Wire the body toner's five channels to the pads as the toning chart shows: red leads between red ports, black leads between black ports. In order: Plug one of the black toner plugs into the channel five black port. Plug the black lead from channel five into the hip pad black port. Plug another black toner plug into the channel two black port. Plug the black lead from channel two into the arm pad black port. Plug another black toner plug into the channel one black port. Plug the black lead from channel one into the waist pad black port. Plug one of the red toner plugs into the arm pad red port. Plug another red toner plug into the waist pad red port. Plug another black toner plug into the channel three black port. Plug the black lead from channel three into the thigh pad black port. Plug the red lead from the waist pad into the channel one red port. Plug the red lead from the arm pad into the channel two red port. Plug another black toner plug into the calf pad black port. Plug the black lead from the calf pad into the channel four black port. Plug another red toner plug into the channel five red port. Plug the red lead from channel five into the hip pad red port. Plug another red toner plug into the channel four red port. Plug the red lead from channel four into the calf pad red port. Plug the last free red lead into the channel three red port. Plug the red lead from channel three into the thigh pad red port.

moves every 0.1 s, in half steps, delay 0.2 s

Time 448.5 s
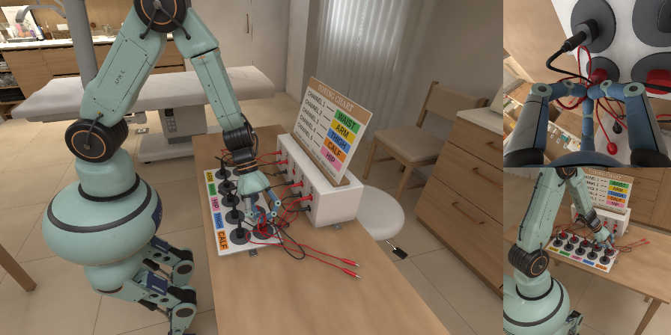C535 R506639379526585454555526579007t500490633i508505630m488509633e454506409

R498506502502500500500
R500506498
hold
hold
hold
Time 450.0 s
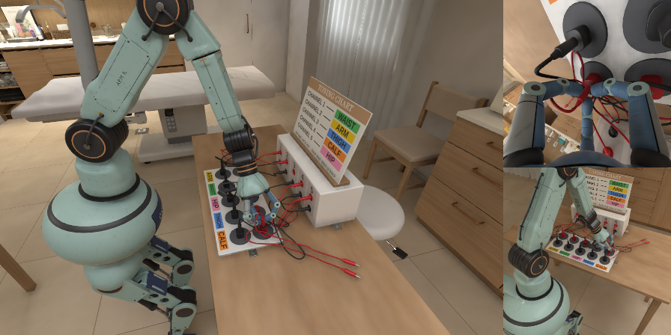C535 R506641380525586455555525580019t500482633i514508632m484509632e455508409

R504482496m501500500
R506472492
R504480494
R500492498
hold
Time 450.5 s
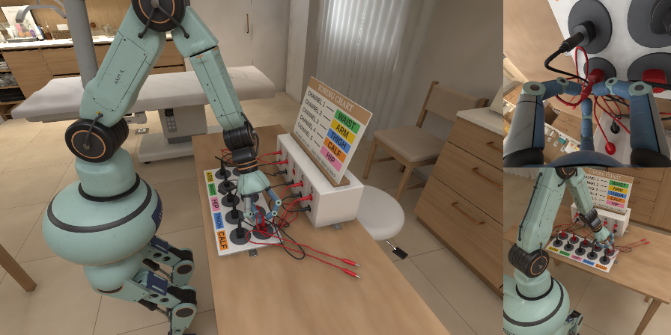C535 R507637379525586455555525580019t500483633i515509632m485509632e452505408

Rt500505500i496497500m504498500
hold
Rt500505500i496497500m504497500
Rt500504500i496498500m504497500
Rt500504500i500501500m504497500
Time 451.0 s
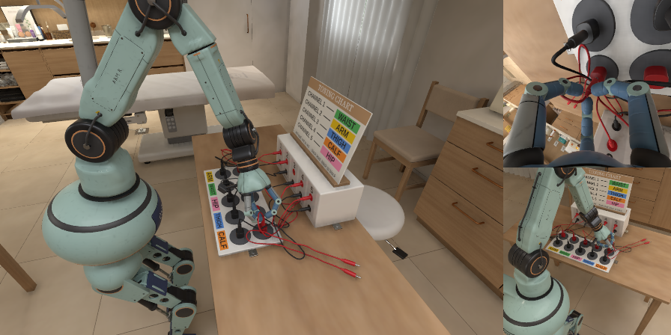C535 R506637379525586455555525580010t500488633i512506633m489507633e452505408

Rt500505500i500501500m500500499
Rt500501499i498499499m502499499
Rt500507494i488493492m512494491
Rt500514488i480488482m521488482
Rt500515488i479488481m521488481
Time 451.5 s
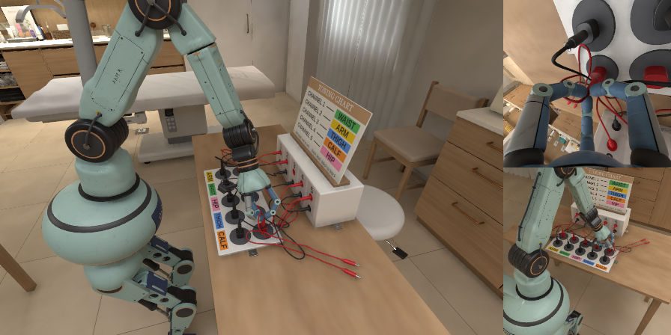C535 R506637379525586455555525580006t500491632i511506633m490506633e452505408

hold
R502506498t500515487i479489482m521488480
R502510498t500516487i482490485m521487479
R500516500i482490485m522487479
R500524500t500517486i481489484m523487478
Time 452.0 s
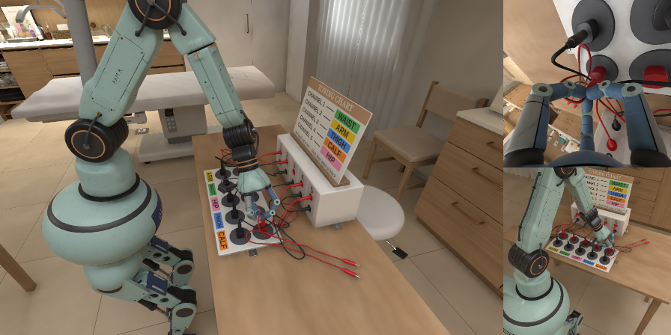C535 R507637379525586455555525579001t500492632i507503629m491505632e452505408

R500526500i481489483m523487477
R500522500
R500524498
Rt500518486i480489483m524487477
R502524496t500519485i479489482m525486476
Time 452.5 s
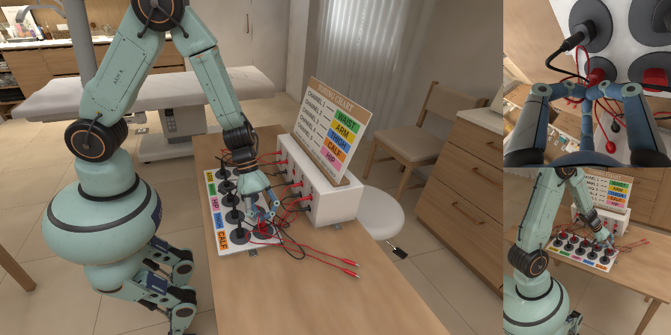C535 R506638379526585455555525579002t500491632i506503628m491505632e454506409

R502522496
R502510496t500518486i480489483m524487477
R500500496i481490484m524487478
Rt500512491i487493490m517491485
R502504498t500500497i499500499m504498495
R500506498t500491501i508505504m494503500
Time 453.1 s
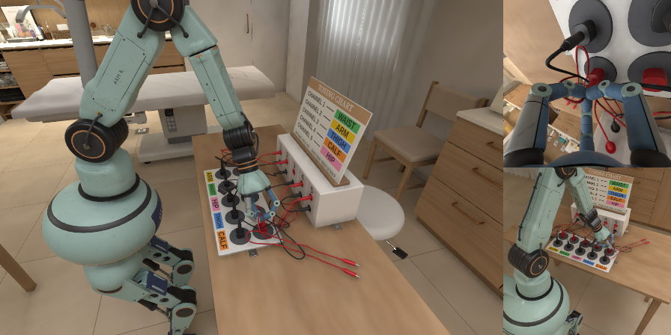C535 R506638379525586455555525580001t500492632i506503629m491505632e453506408

Rt500490501i510507504m493505500
R496496506t500491501i511507505m492505501
R493488514t500497500i510506505m496503501
R491486514i503502501m499501500
R494490510i499500500
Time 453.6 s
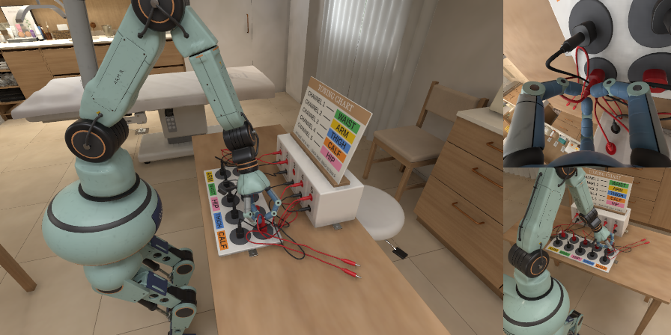C535 R506638380525586455555525580021t500481633i516509632m484509632e452505409

R498496506m501499500
hold
R500500500i499499500
hold
R498498502
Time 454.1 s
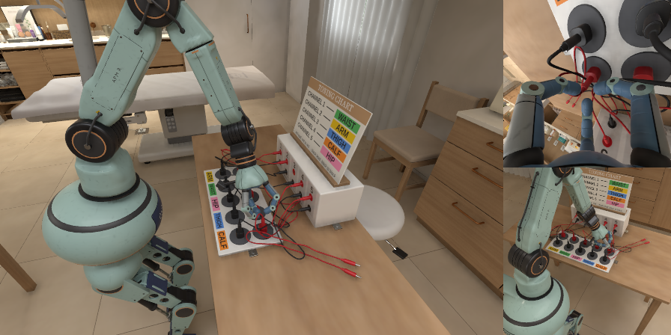C535 R505636382525586455555525580021t500481632i516509633m484509632e451504410

R494490510
R491476516500504498500
R496448508507518486500
R506424498515536473500
R513430484519546469500
R519448477519550471500
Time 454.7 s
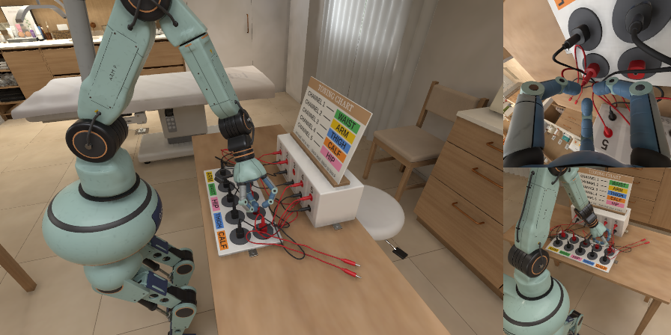C535 R504627384527586456564518574021t500481632i516509633m484509632e440497410

R523460475519552473500
R523470475519552475500
R523478471521554477500
R523482469521552477500
R527484467519552477500
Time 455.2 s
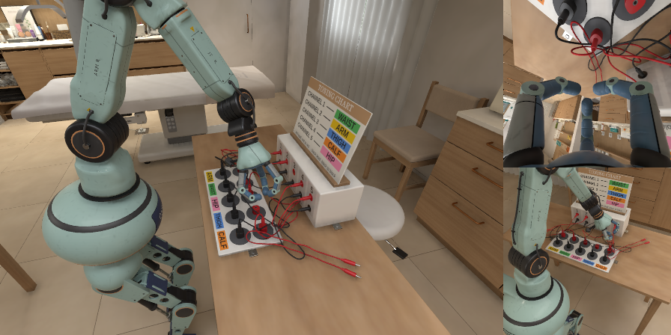C535 R510614377529586459594483530021t500481632i516509633m484509632e435494407

R529488463519554477500
R531496461521552479500
R534500459521554479500
R533504461521554479500
R535510461521554479500
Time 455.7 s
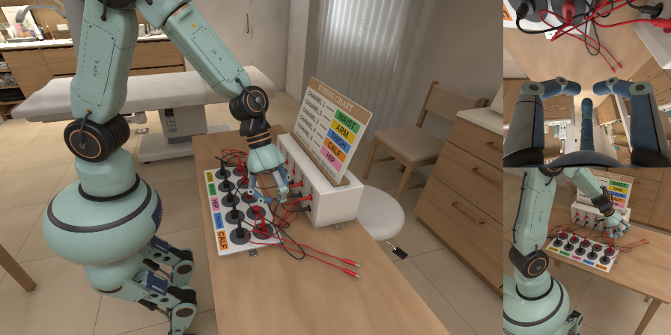C535 R518612367527588461589462476021t500481632i516509633m484509632e439496403

R537516461521552479500
R541520462521552479500
R549526462523554479500
R553532466523554479500
R559540472523552479500
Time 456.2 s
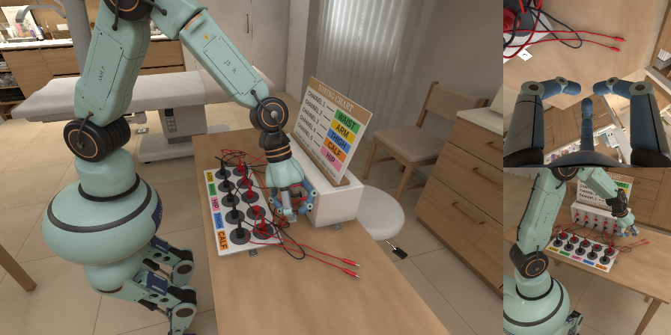C535 R529616356526591467555458428021t500481632i516509633m484509632e449503396

R565548476525552479500
R569560487527550481500
R572570495527548481500
R562570500523538485500
R546562506516528491500
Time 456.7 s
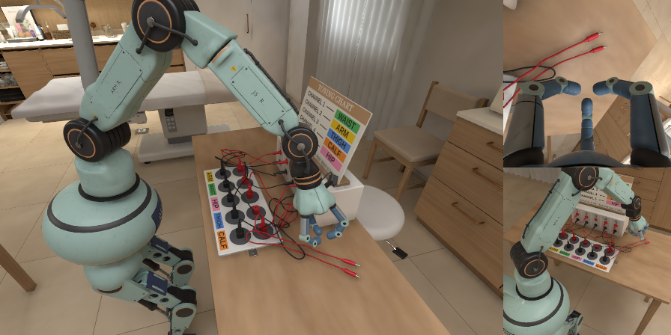C535 R545629351528593475510471405021t500481632i516509633m484509632e465519389

R528542507510516494500
R514522505504506496500
R506506502
hold
hold
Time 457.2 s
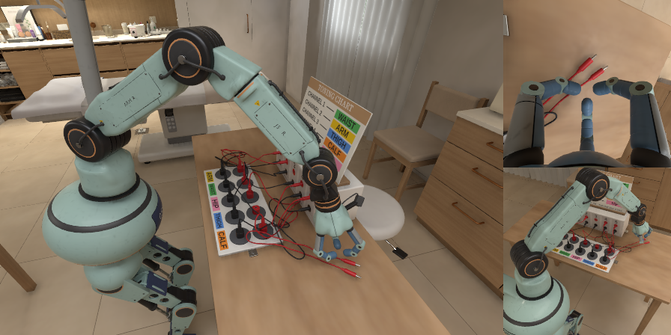C535 R555641352530593480490482402021t500481632i516509633m484509632e472528387

hold
R516514503500502500500
R532528503500504500500
R534534503500504500500
R528532503500504498500
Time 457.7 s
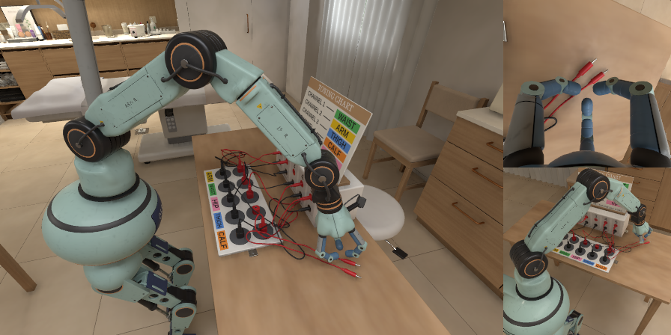C535 R558644352529593479489482402021t500481632i516509633m484509632e474532387

R518530503
R510528500
R506522500
R502518500
R500512500
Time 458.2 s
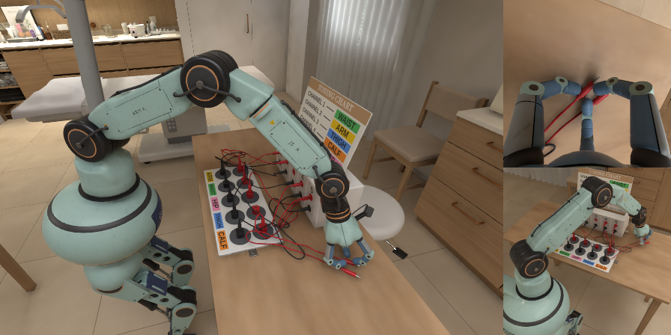C535 R563652353530593479487482402021t500481632i515509632m484509632e478540386

Ri501500501
R498510500500500502500
Ri501500502
Rm499500501
Rt500504501i497498502m503498501
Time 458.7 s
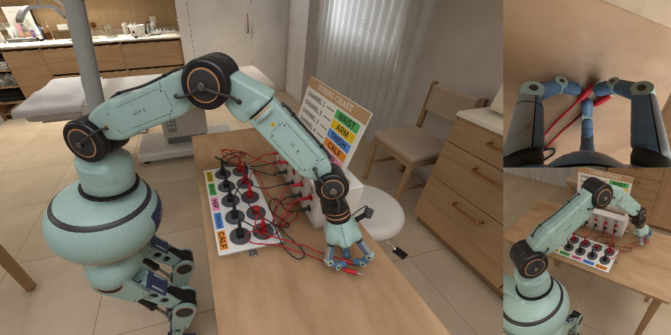C535 R563652353530593479487482403020t500482632i516509631m485509632e479540386

hold
Rt500504500m504497500
Rt500505500i496498501m505497500
Rm500499500
Rt500504500
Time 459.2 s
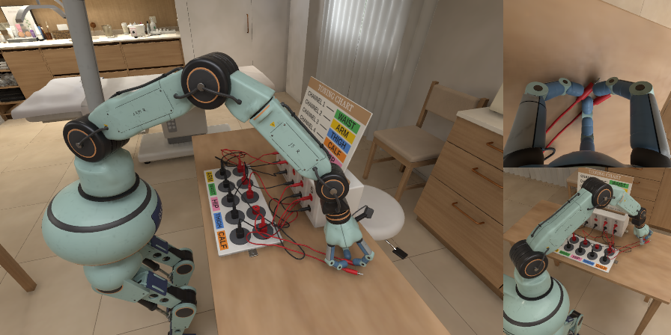C535 R563652353530593478487482403014t500487633i515509632m488507633e479540386

Rt500499499i496498501m499500499
hold
Ri499499500
Rt500504499i498499499m503497498
Rt500506498i495497498m506496496
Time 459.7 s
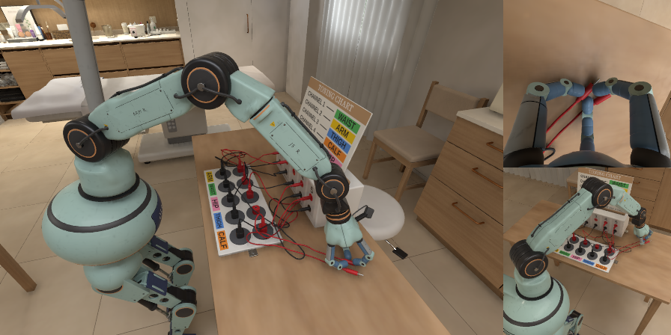C535 R563652353530593478487482403014t500487632i515509632m487508633e479540386

Rt500506497i494496497m507495495
R498508502m506495496
R494498502
R490484504
R486466507i500500502m504495497
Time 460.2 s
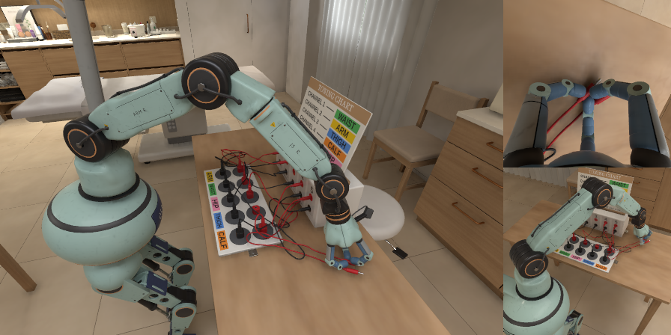C535 R562652353529593479487482403008t500489632i510506628m490509632e478540386

R482456509t500504498i501501502
R480450509
R482452509
R490470508
hold
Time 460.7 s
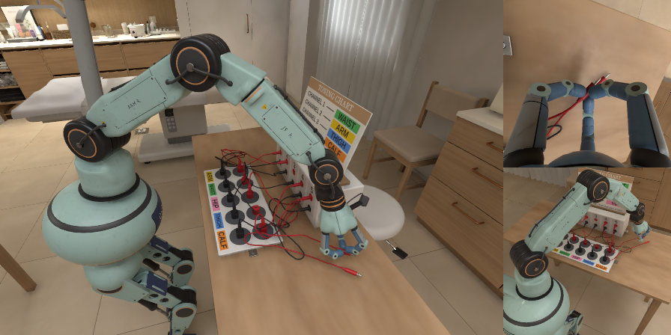C535 R557640356530593479487482403008t500489633i510506629m489509633e473529389

hold
hold
R464472493498496492500
R430442487495492484500
R418428499493488478500
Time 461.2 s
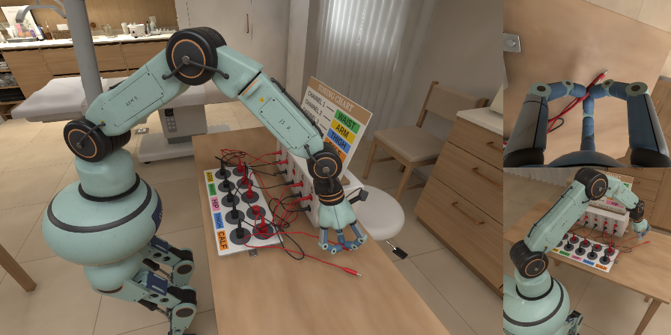C535 R555637355532592479488482402008t500489633i510506629m489509633e470525389

R423432521493484478500
R432440546493480476500
R437448568493474474500t500504497i499499500m505495496
R445460588493470474500i498499499
R454476600493468476500t500505497m506495496
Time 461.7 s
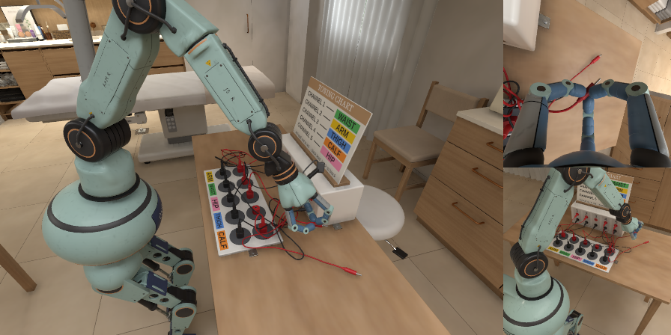C535 R534618366559579481502475403008t500489633i510506629m489509633e448502395

R464492607495468480500
R472504611497468482500
R474506611499468486500
R476508609500468488500
R476512609502470490500
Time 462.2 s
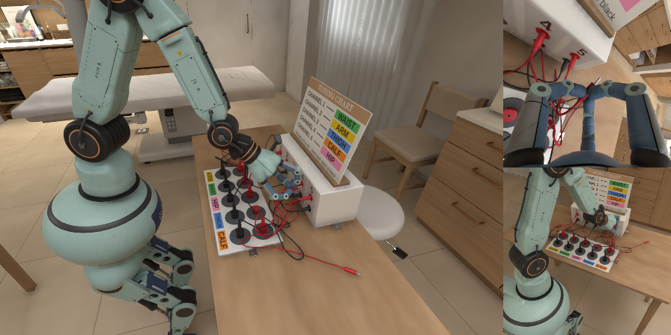C535 R525616396575566497525468409007t500490633i509505628m490509633e440497404

R478520609504470492500
R488540600502472498500i500500501m505493495
R499562586502476502500
R514570559502484502500
R521564529502490502500
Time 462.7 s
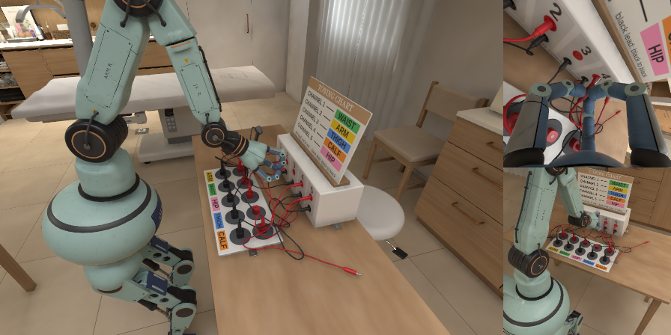C535 R522624421576563515543467416007t500490633i509505629m490509633e447502411

R518544513
R510522504500498502500
R504508502t500504497i501501502m504494496
Rt500503497i502502502m503494496
hold
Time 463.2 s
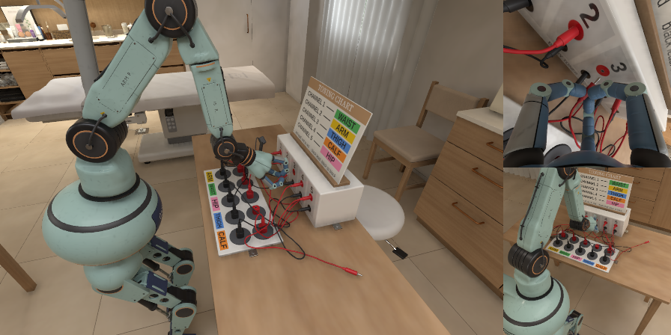C535 R525634425575564518548468418007t500490633i509505629m490509633e457510413

hold
Ri501500501
hold
hold
R506494506
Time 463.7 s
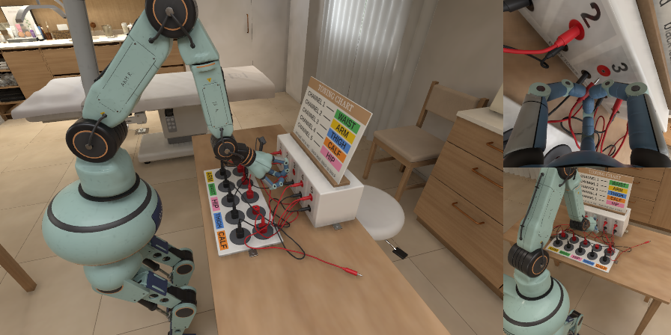C535 R525634425575564518548468418008t500489633i510506630m489508633e457510413

R512488512
R514494509
R512504498
R510508496
R508506496
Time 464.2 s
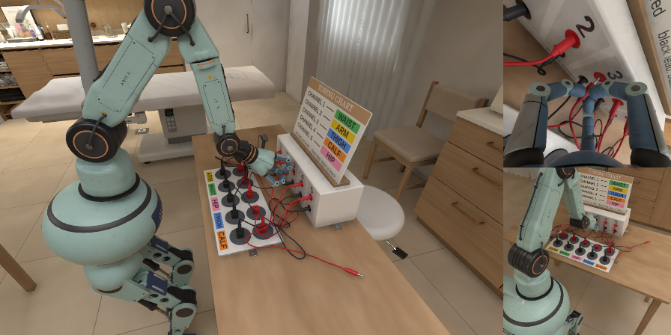C535 R528633426574564519548468418008t500489633i510506630m489508633e457510413

R506502500
R506498502500500498500
R504494502498498492500
R502492502498496488500
R502492504497494486500t500505497i499500499m505495497
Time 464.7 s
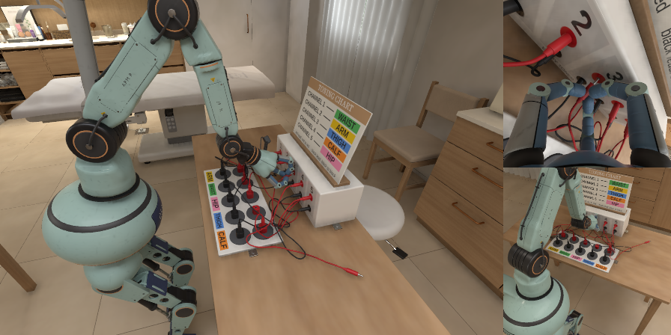C535 R529634426576562519547467419009t500489633i510506630m489508632e458511413

R502492504497494484500i498499499
R502490504497496484500m506495496
R506490502497496486500i499499499
R508490502498496490500
R508494502
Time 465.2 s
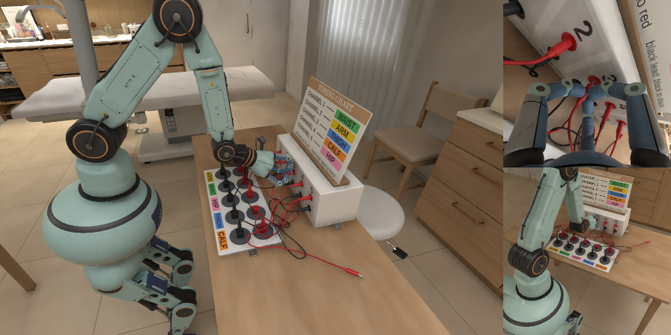C535 R529631427582553520546458422008t500489633i509505629m489508633e460513414

hold
R506502502
hold
hold
R506500502
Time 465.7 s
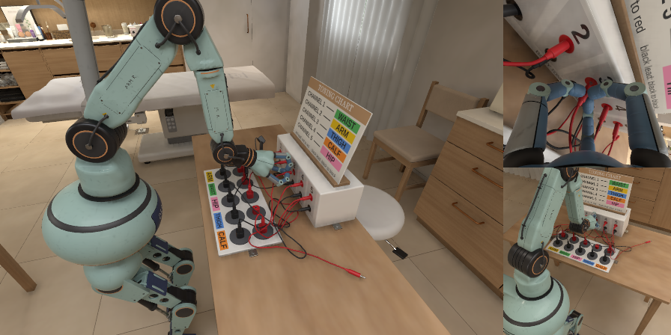C535 R530631427583551521546457422007t500489633i509505629m489508632e461513414

hold
Rt500507496i498499499m508493494
R508500502t500513491i490495493m516489487
R512500504i490494492m515489487
R512500504t500504497i499499499m505496496
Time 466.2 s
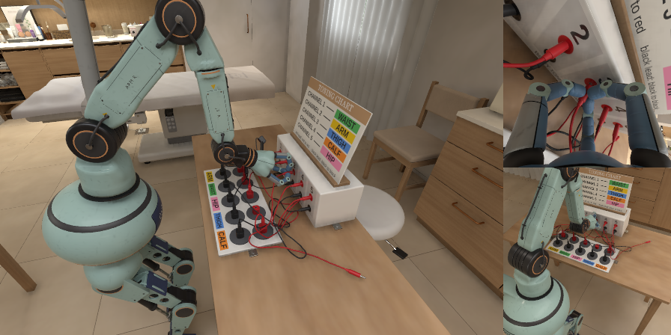C535 R531631427583551521546457422005t500489632i506503627m490509632e461513414

Rt500498500i504502502m499500500
Rt500496500i507504503m497501500
Rt500495500m496502500
Rt500497500i503502501
Rm499500500
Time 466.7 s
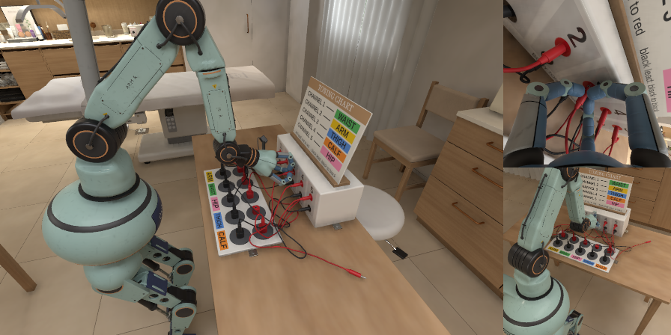C535 R532631428583551521546457422011t500486632i509505627m487510632e461514414

R502500500i503501502
R498500500
R482504495i503502502
R466508491i503502502
R474506493t500499501i502501502
Rt500499500i502501502m499499500
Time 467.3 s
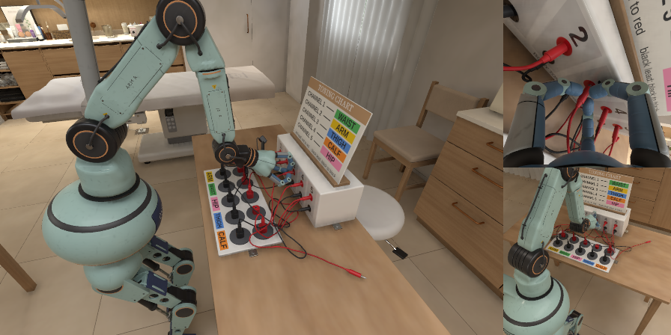C535 R529631427583551521546457422015t500484632i512506629m486510632e461514413

Rt500499500i502501502
Rt500505500i498499502m503497501
hold
Rt500505500i496498501m504497500
Rt500505500i496498500m505497500
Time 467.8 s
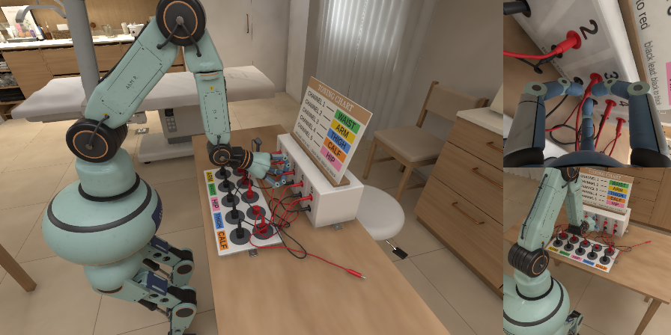C535 R527632427583551521546457422012t500487633i512507633m487508633e462514413

Rt500505500i495498500m505497500
Rt500502500i500500499m500500499
Rt500508494i489494492m512493491
Rt500515488i479488482m521488481
Rt500520482i474485473m526484472
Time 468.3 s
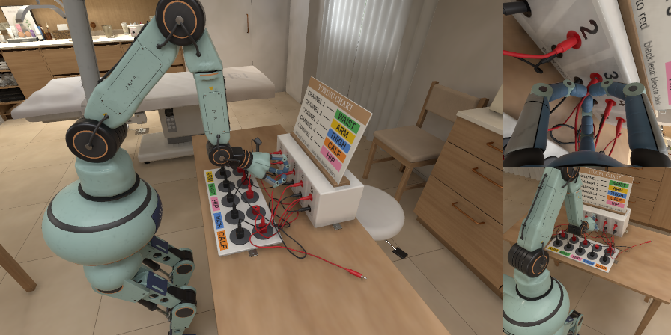C535 R527632427583551521546457422006t500491633i510506633m490506633e461514413

R504502500i474485474
R510502502i475486475m527485472
R518500505t500519483i479488480m525485474
R524498505
R528498507
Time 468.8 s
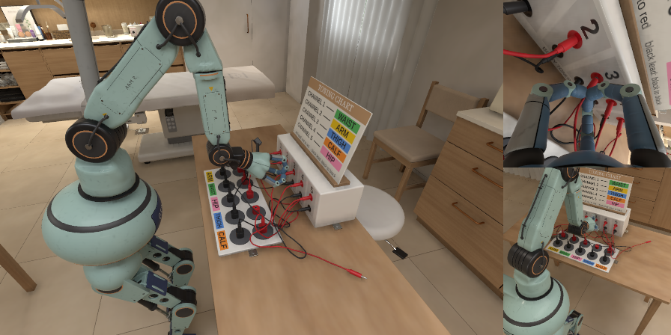C535 R527632427583552521546457422000t500492632i505503629m491505633e462514413

R530500507
hold
R526502507
hold
R524504507
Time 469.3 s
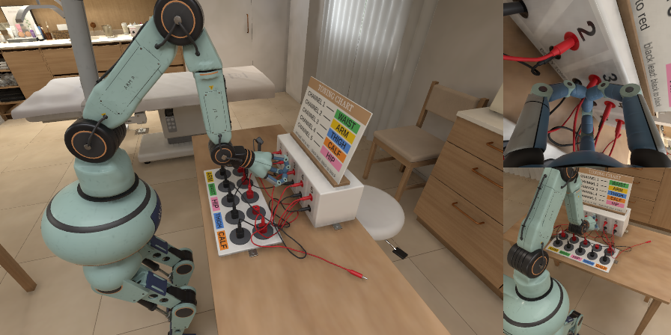C535 R528632427583552521546457422001t500491632i505503628m491505633e461514414

R512502502
R502502500t500519484i480488482m525486475
Rt500513489i486492488m519489482
R508502502t500501496i499500498m505497493
Rt500491500i510505503m494503499
R506500502t500490501i511506504m493505500
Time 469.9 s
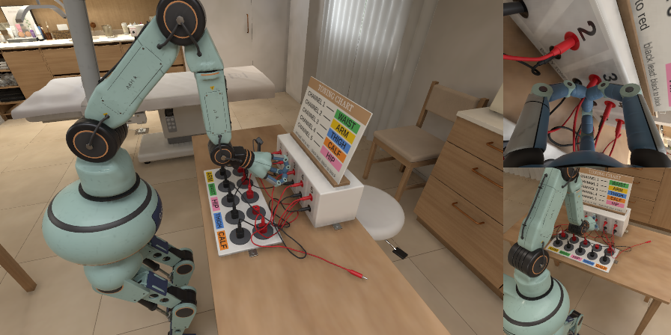C535 R528632427583551521546457422001t500491633i505503629m491505633e462514414

R496494500t500491501i511507505m492505501
R488484498t500496500m496503501
R486484495t500500499i502501501m499500501
R490488498t500501500
R494494498
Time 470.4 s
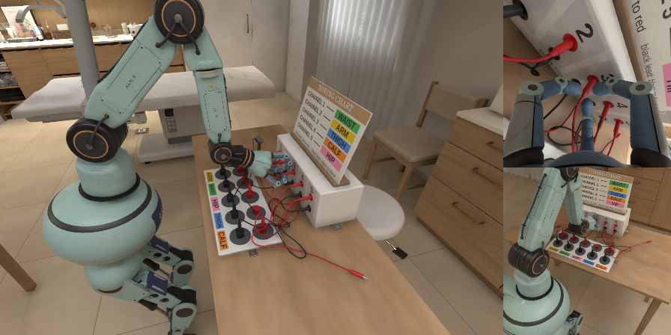C535 R527629427583551521546457422023t500480632i517510633m484510632e459511413

hold
hold
hold
R490488498
R482472491500502502500
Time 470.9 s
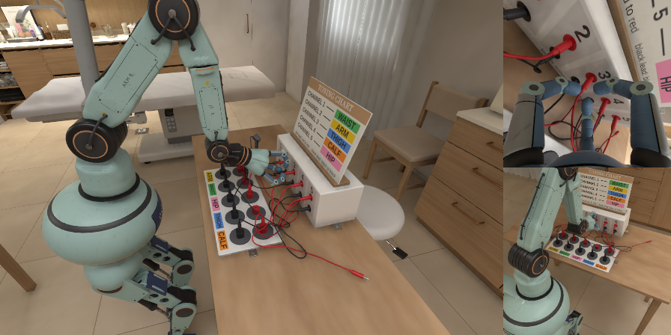C535 R526628426583551521546457422021t500481633i516509633m484509633e458511413

R483448461504514510500
R491432428507526520500
R504442402505532522500
R516464391503536520500
R526480385503538518500
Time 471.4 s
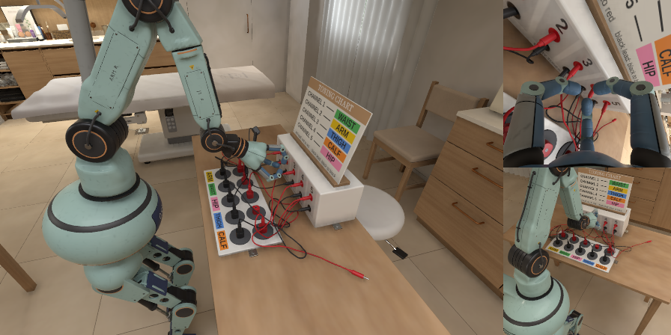C535 R523615412580560510537465414021t500481633i516509633m484509633e441497408

R528488383503538518500
R527496379503540522500
R528502381505540524500
R534512383507540524500
R542524385507540526500
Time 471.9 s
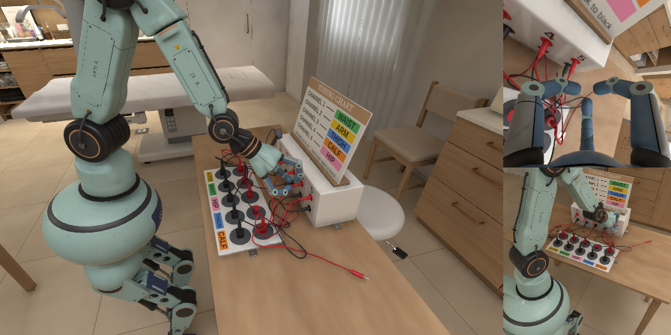C535 R529613382568572489514473405021t500481633i516509633m484509633e439496401

R554538394507536526500
R562550402507534526500
R565568414507530524500
R564580436505526522500
R553580464503518518500
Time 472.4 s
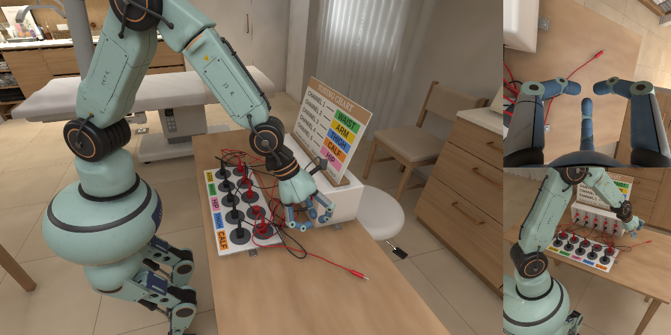C535 R541623354542588477486481403021t500481633i516509633m484509633e458511390

R539570485501510514500
R522548497502506508500
R512526500
R504510500
hold
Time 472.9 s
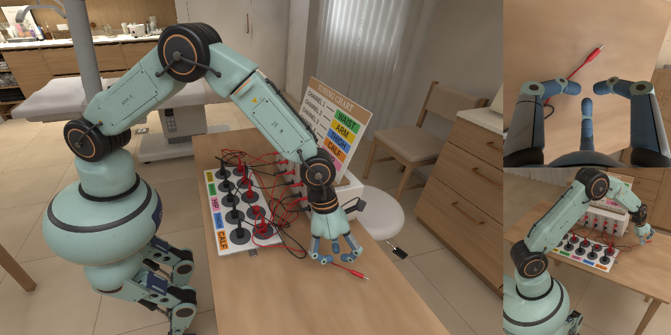C535 R552640347527593476477482404021t500481633i516509633m484509633e471528386

hold
hold
R528514493
R555528486
R555536486
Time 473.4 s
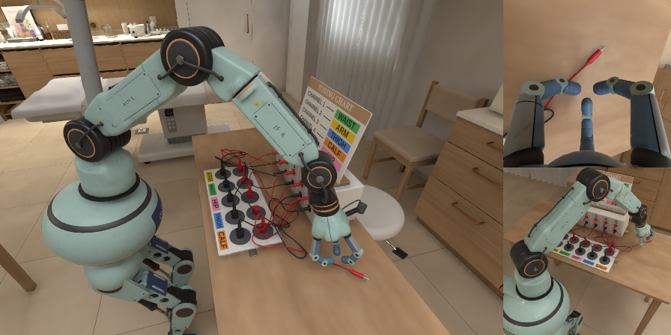C535 R556643346527593476477482404021t500481633i516509633m484509633e473530385

R542532490500498500500
R526528493
R516528495
R510524498
R506516500
